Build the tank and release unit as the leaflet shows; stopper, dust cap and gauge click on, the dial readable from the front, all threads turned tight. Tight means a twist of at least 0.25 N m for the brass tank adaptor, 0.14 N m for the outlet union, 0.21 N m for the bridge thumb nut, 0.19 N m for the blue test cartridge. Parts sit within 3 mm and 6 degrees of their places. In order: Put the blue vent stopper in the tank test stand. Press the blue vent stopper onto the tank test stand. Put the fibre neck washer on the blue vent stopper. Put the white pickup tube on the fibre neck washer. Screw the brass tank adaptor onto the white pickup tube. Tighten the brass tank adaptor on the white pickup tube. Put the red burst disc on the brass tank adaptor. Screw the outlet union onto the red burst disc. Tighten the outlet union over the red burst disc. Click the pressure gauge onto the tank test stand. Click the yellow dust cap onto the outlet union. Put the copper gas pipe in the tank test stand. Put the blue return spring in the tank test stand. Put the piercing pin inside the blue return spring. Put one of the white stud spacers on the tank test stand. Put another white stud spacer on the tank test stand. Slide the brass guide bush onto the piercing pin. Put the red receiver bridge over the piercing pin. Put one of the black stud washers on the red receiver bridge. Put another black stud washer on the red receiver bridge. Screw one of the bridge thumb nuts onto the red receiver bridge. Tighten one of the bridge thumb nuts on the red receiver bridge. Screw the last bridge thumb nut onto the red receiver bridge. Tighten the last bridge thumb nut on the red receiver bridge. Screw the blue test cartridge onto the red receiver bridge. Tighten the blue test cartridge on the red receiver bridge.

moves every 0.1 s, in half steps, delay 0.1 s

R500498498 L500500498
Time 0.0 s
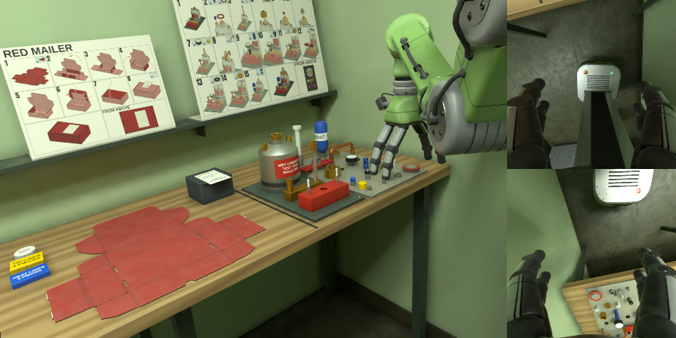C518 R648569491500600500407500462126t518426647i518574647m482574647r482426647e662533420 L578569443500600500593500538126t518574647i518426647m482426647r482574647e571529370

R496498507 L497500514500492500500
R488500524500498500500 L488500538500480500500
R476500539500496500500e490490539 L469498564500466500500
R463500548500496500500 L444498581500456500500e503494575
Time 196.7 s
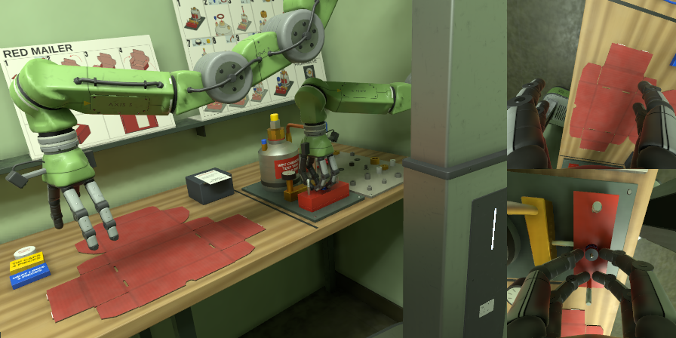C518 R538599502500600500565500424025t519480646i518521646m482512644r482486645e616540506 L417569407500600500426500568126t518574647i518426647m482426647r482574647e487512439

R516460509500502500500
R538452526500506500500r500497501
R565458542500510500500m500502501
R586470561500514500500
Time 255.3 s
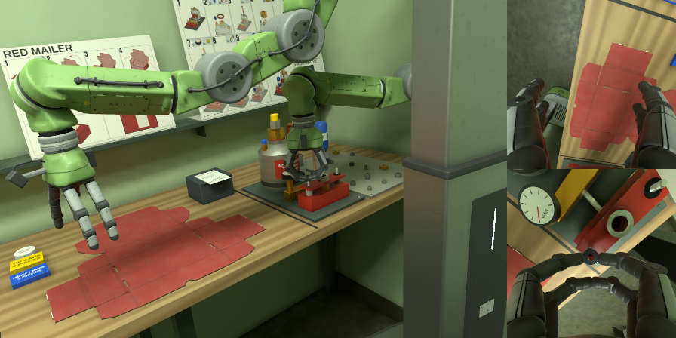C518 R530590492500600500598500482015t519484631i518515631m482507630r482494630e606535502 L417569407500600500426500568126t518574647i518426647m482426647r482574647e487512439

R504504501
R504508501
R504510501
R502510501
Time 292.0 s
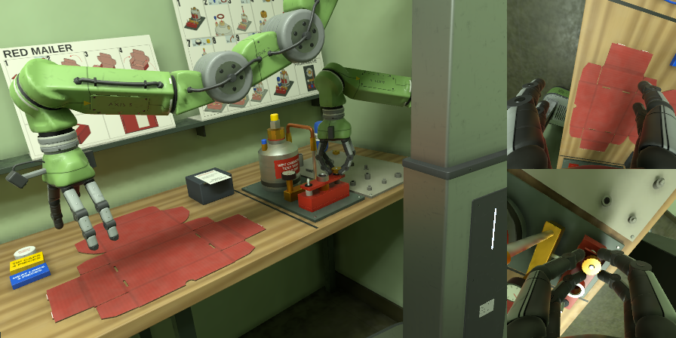C518 R553592513500600500598500481017t518484647i518516647m482516646r482484647e630539507 L417569407500600500426500568126t518574647i518426647m482426647r482574647e487512439

R502498499499428502500
hold
R502500501500496500500
hold
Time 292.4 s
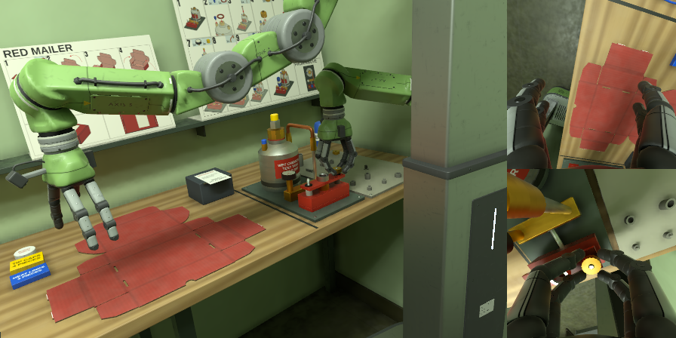C518 R554592512500600500597500523017t518484647i518516647m482516646r482484647e630539507 L417569407500600500426500568126t518574647i518426647m482426647r482574647e487512439

hold
R502498501500502500500t500503500i500497500m500497500r500503500
R502498501500504500500t500505500i500495500m500495500r500505500
R502500501500504500500t500505500i500495500
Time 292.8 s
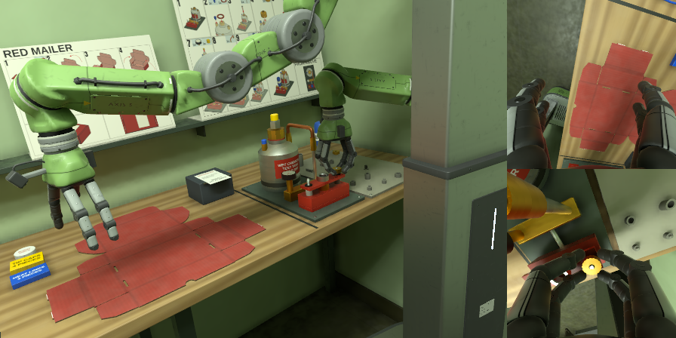C518 R553592513500600500597500522014t518485647i518515647m482515647r482485647e630539507 L417569407500600500426500568126t518574647i518426647m482426647r482574647e487512439

R502500501500504500500t500505500i500494500m500495500r500505500
R502500499500504500500t500505500i500494500m500495500r500505500
R502500499500504500500t500505500i500494500m500495500r500505500
R502500499500504500500t500505500i500499499m500495500r500505500
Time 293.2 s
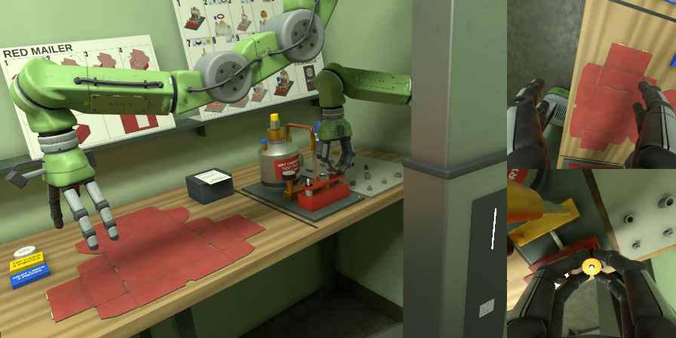C518 R553592513500600500598500519003t518491647i518510648m482510647r482491647e630539507 L417569407500600500426500568126t518574647i518426647m482426647r482574647e487512439

R502500501500510500500t500502499i500495498m500497499r500503499
R502500501500548500500t500505497i500489495m500492496r500508496
R504500501500588500500t500507495i500487494m500489494r500510494
R502498499499610502500t500508496i500488495r500510495
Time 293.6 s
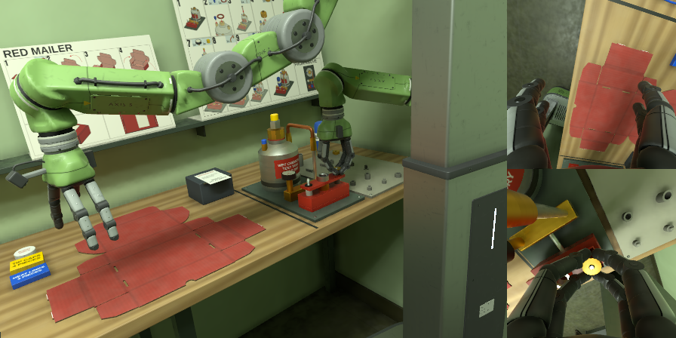C518 R553592513501600500600499497000t519493647i518507646m482507646r482493646e630540507 L417569407500600500426500568126t518574647i518426647m482426647r482574647e487512439

R502498501499614502500t499509496i500487494m500488494r500511494
R502498501500616500500t499509496i500486494m500487494r500512494
R500498500500618500500t499510496m500486494r500513494
R502498501500616500500i500486493
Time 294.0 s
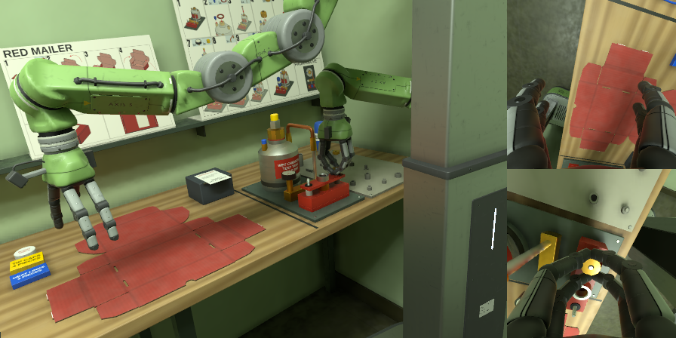C518 R554592513500600500567500425000t519493646i518505646m482506646r482494645e630542507 L417569407500600500426500568126t518574647i518426647m482426647r482574647e487512439

R502498501500616500500
R502498501500616500500r500513494
R502498501500616500500m500486493
R502498501500616500500
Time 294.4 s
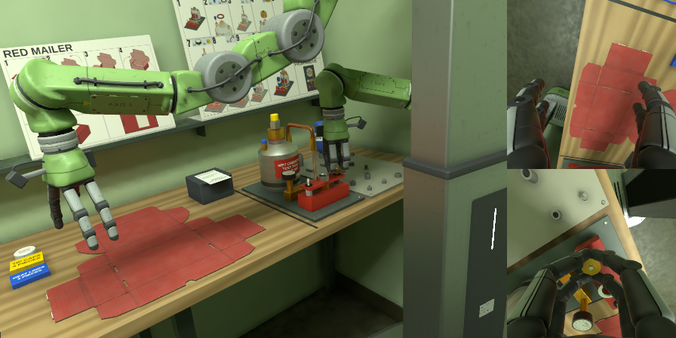C518 R553592513500600500491500400000t519494646i518505646m482506646r482495646e630543507 L417569407500600500426500568126t518574647i518426647m482426647r482574647e487512439

R502498501500616500500
R502498501500616500500
R502498501500616500500
R502498501500616500500
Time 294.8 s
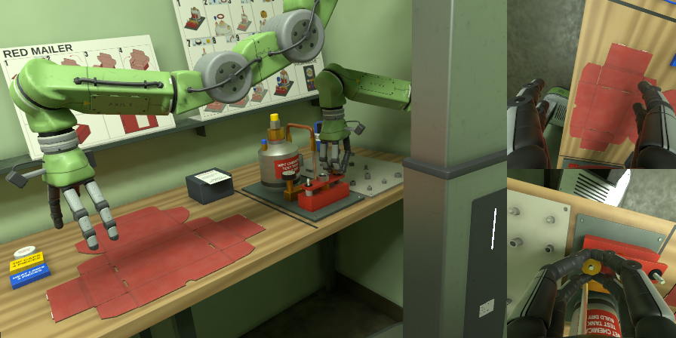C518 R553592513500600500421500439000t519494646i518505646m482506646r482495646e629545507 L417569407500600500426500568126t518574647i518426647m482426647r482574647e487512439

R502498499500616500500
R502498499499616502500
R502498499499616502500
R502498499500616500500
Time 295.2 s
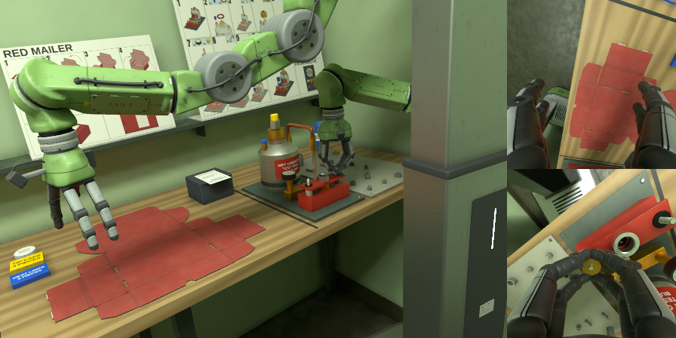C518 R553592513500600500401500517000t519494646i518505646m482506646r482495646e629546507 L417569407500600500426500568126t518574647i518426647m482426647r482574647e487512439

R502498499500608500500
R502498499500570500500
R502498499500528500500
hold
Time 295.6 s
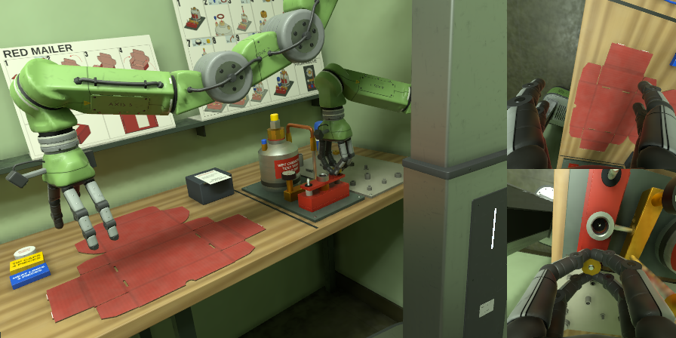C518 R553592513500600500429500570000t519494646i518505646m482506646r482495646e629546507 L417569407500600500426500568126t518574647i518426647m482426647r482574647e487512439

hold
Rt500508496i500488494m500489494r500511495
R502498499500496500500t500504497i500493496m500493496r500506496
Rt500496499i500503499m500502499r500497499
